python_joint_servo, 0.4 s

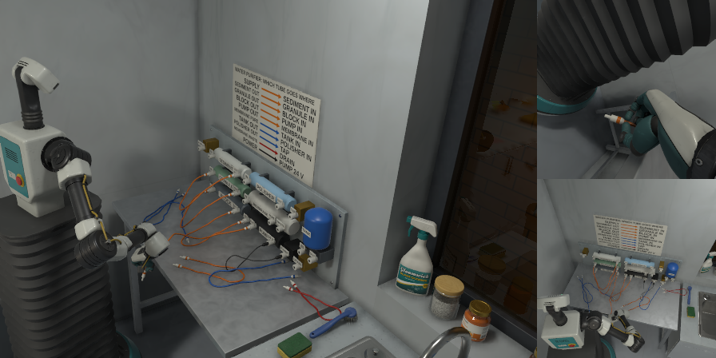R joints -37 51 121 82 -55 -107, 212 -271 773, 35 10 -93, -27 96 0, 0, tips 17 39 108, 19 57 109, 6 43 74, -10 40 66, -21 39 60. Torso joints 397. Base. Camera -758 -1589 1970, 72 54 -44, 62 -78 5
arm.servo_j([-0.647, 0.890, 2.107, 1.424, -0.967, -1.873])
arm.gripper.move(0.000)
arm.move_thumb(0.017, 0.039, 0.108)
arm.move_index(0.019, 0.057, 0.109)
arm.move_middle(0.006, 0.043, 0.074)
arm.move_ring(-0.010, 0.040, 0.066)
arm.move_little(-0.021, 0.039, 0.060)
torso.move(0.397)
base.move(0.000, 0.000, 0.000)

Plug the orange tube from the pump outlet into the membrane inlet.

arm.servo_j([-0.581, 1.008, 2.191, 1.451, -1.088, -1.522])
arm.move_thumb(0.019, 0.050, 0.100)
arm.move_index(0.021, 0.044, 0.102)
arm.move_middle(0.006, 0.043, 0.071)
arm.move_ring(-0.010, 0.040, 0.063)
arm.move_little(-0.021, 0.039, 0.058)
base.move(0.000, 0.000, -0.001)
